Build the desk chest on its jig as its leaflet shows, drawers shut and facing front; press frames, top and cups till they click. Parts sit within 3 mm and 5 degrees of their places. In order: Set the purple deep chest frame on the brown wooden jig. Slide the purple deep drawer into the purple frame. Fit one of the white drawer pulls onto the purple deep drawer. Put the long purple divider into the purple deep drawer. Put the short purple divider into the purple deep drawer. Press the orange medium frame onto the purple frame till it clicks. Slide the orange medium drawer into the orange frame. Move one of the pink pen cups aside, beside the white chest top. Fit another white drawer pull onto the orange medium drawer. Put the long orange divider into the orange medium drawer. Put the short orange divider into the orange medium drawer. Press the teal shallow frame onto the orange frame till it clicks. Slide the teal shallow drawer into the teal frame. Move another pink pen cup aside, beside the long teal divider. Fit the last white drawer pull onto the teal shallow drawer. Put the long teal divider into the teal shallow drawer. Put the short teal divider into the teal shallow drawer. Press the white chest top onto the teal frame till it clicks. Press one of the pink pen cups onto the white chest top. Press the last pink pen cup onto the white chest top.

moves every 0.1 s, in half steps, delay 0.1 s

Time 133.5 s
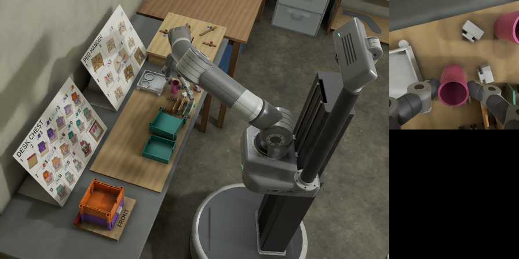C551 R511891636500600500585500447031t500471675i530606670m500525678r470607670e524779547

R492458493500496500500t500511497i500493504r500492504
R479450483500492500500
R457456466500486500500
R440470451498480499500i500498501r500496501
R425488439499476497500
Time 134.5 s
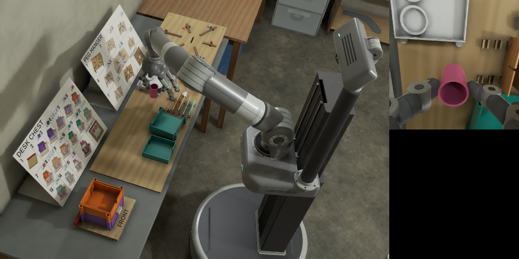C551 R484882614500600500597500476031t500471675i530598676m500525678r470594676e524776531

R492532493
R499532497
R502520501
hold
R500498500
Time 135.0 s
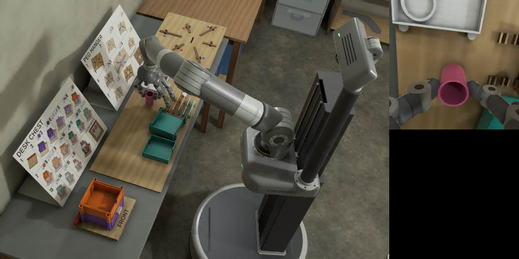C551 R483889613501600500598499478031t500471675i530597676m500525678r470594676e522779532

hold
R500502500
R502506501500498500500
R503512499
R501512498
R501510498
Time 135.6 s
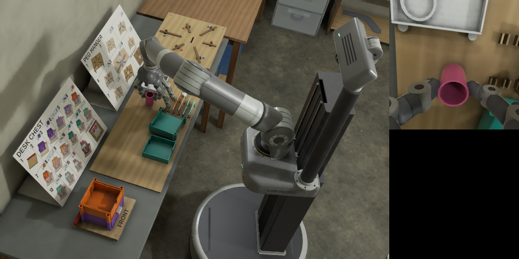C551 R483891612500600500598500479031t500471675i530597676m500525678r470594676e521780532

hold
R500502500
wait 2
Rt500508498i500499500m500487496
Rt500503499m500496499
R500500500t500499500i500501500m500501500
Rt500498500i500501500m500502500
Rt500497500m500503500
Rt500496500m500504500
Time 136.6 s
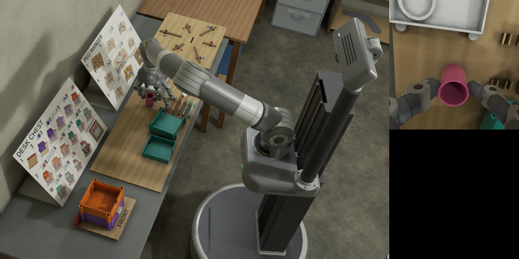C551 R483892612500600500598500479036t500469675i530598676m500527678r470594676e521780532

Rt500493500i500513492m500507500r500514493
Rt500496500i500520487r500517491
Ri500520487r500521488
Ri500514489r500514491
Ri500508493r500512491
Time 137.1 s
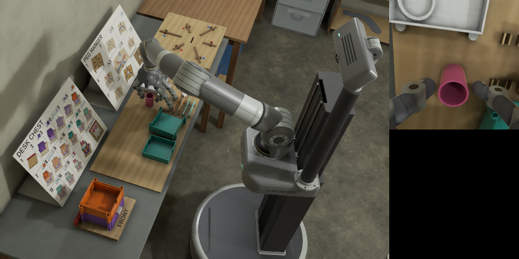C551 R483892612500600500598500479048t500463675i530618663m500534678r470614666e521780532

R500498500i500504496r500508493
Ri500505496r500506495
R500494500
R500486500i500505496
R500470500i500504496
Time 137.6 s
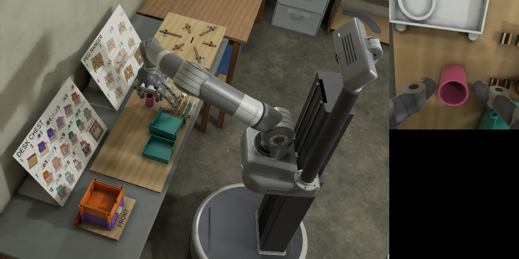C551 R483891612500600500598500479048t500463675i530622660m500535678r470624657e522779532

R502456501i500502498
R504448501
R509448504
R525456512
R546470520499498497500
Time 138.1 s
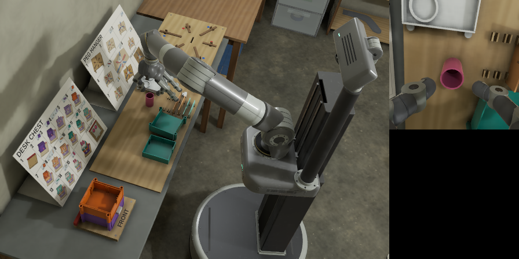C551 R485878613500600501598500479048t500463675i530625657m500535678r470624657e526772531

R571490532498496499500
R589508541499494502500
R601524548500494500500
R602532546500494500500
R590538539500496500500
